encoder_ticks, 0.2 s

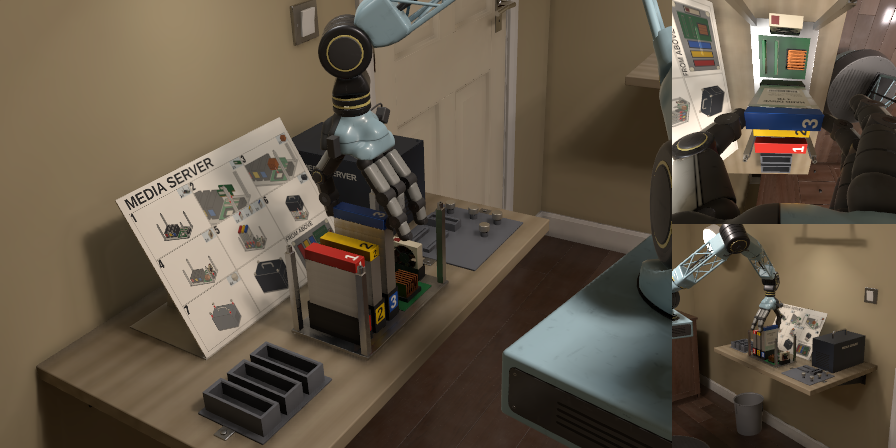R joints 52 51 66 113 -57 58 -148, 650 -48 204, -2 -1 -100, -98 -18 2, 94, tips 0 -60 176, 30 94 176, 0 58 178, -30 101 174. Torso joints 570. Base. Camera -202 776 796, 66 -59 -46, -70 -71 -8
2640,2627,2795,3336,1402,2711,365,94,0,-60,176,30,94,176,0,58,178,-30,101,174,570,0,0,2048

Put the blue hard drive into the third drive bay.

2629,2639,2776,3339,1385,2696,375,79,0,-12,166,30,94,176,0,-10,155,-30,101,174,571,0,0,2048
